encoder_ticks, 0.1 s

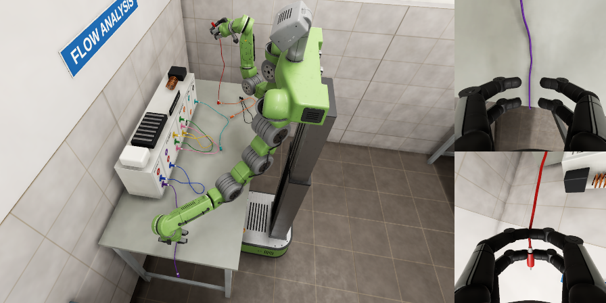R joints 41 -8 81 98 134 133 22, 441 -488 593, 72 -56 -41, 47 83 -30, 0, tips 19 -6 132, 18 4 132, -18 11 130, -18 -11 130. L joints 43 16 26 53 144 124 101, 445 495 61, 2 -16 -99, -99 -12 0, 26, tips 19 21 131, 18 -21 131, -18 -21 130, -18 21 131. Torso joints 847. Base. Camera 124 901 1284, 11 -62 -78, -98 -18 0
2509,1956,2970,3159,3573,3557,2294,0,19,-6,132,18,4,132,-18,11,130,-18,-11,130,2542,2227,2345,2649,3689,3464,3198,26,19,21,131,18,-21,131,-18,-21,130,-18,21,131,847,0,0,2048

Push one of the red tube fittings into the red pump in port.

2509,1956,2970,3159,3573,3557,2294,0,19,22,103,18,-34,87,-18,-27,92,-18,27,92,2542,2227,2345,2650,3689,3464,3198,26,19,21,131,18,-21,131,-18,-22,130,-18,21,130,848,0,0,2048
